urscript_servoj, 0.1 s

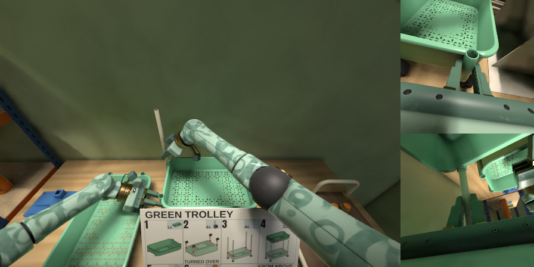R joints 66 -12 -53 39 83 -67 -22, 592 150 987, 20 64 -74, -96 29 0, 14. L joints 35 43 -54 76 142 -69 103, 438 156 884, 0 -90 -44, -100 -1 0, 21. Torso joints 406. Base. Head 0 38. Camera 130 0 1456, 79 0 -61, 0 -100 0
servoj([1.1451, -0.2030, -0.9215, 0.6837, 1.4554, -1.1607, -0.3814]) # right
rq_move(223) # right
servoj([0.6084, 0.7488, -0.9403, 1.3286, 2.4776, -1.2128, 1.7907]) # left
rq_move(206) # left
set_torso([0.406])
set_base([0.000, 0.000, 0.0000])
set_head([0.0011, 0.6604])

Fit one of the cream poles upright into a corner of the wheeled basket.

servoj([1.1381, -0.2163, -0.9170, 0.6408, 1.4525, -1.1350, -0.4248]) # right
rq_move(255) # right
servoj([0.6084, 0.7469, -0.9400, 1.3248, 2.4795, -1.2145, 1.7896]) # left
rq_move(255) # left
